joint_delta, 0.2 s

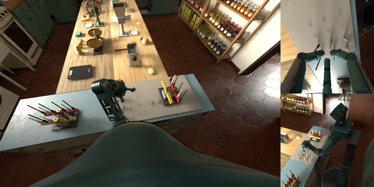R joints -24 19 122 -44 -111 -138, 461 84 174, 10 -3 -99, -72 69 -10, 19, tips 0 -18 152, 16 9 152, -16 9 152. Torso joints 753. Base. Camera 98 -7 774, 53 -5 -85, -10 -100 0

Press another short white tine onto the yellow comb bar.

R510482424543525562501t500501500i500500500m500500500 B500500500
